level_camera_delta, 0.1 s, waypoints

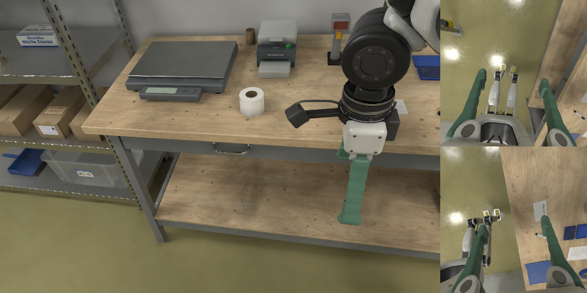R 351 445 764, 0 100 0, 21 0 98, 124. L 162 463 367, 0 100 0, 21 0 98, 124. Camera 1644, -8 69 72, 99 12 0

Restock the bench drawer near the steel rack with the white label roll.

hold
